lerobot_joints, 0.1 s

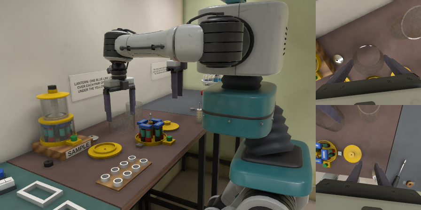R joints 115 59 -114 124 -81 82 -119, 371 -249 138, 0 0 -100, -1 -100 0, 47. L joints 90 -6 -101 48 -83 82 -141, 549 -38 69, 0 0 -100, -26 -97 0, 118. Torso joints 307. Base. Camera -83 740 367, 48 -84 -25, -87 -49 -2
{"right_j1.pos": 114.7, "right_j2.pos": 59.5, "right_j3.pos": -113.5, "right_j4.pos": 123.7, "right_j5.pos": -80.6, "right_j6.pos": 81.9, "right_j7.pos": -118.6, "right_grip.pos": 37, "left_j1.pos": 89.9, "left_j2.pos": -5.9, "left_j3.pos": -100.6, "left_j4.pos": 48.4, "left_j5.pos": -83.3, "left_j6.pos": 82.1, "left_j7.pos": -141.1, "left_grip.pos": 92, "t1.pos": 307.1, "forward.pos": 0.0, "left.pos": 0.0, "turn_left.pos": 0.0}

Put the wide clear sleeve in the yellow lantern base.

{"right_j1.pos": 114.7, "right_j2.pos": 59.5, "right_j3.pos": -113.5, "right_j4.pos": 123.8, "right_j5.pos": -80.6, "right_j6.pos": 81.9, "right_j7.pos": -118.6, "right_grip.pos": 37, "left_j1.pos": 90.7, "left_j2.pos": -5.5, "left_j3.pos": -100.2, "left_j4.pos": 49.2, "left_j5.pos": -83.0, "left_j6.pos": 82.7, "left_j7.pos": -140.8, "left_grip.pos": 87, "t1.pos": 307.3, "forward.pos": 0.0, "left.pos": 0.1, "turn_left.pos": 0.0}
